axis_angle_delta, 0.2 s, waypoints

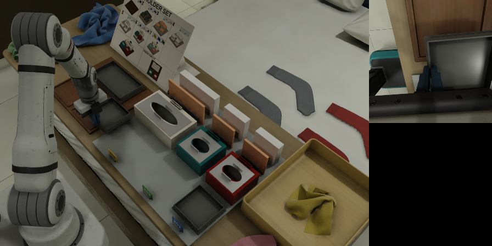R 393 338 60, 0 -1 -100, 100 2 0, 3. Camera 32 -579 1145, 43 49 -76, 76 -66 0

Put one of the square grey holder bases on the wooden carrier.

position: -0.7 9.9 0.0; rotation: 0.52 0.21 -0.83 0.6; gripper: 0.0
